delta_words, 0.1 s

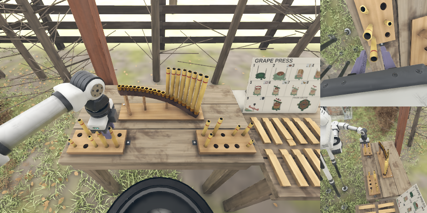R -189 481 299, 0 100 0, 3 0 100, 35. Base. Head 0 49. Camera 629, 0 75 66, 100 0 0

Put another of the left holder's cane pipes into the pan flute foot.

R down 5 tipaway 0
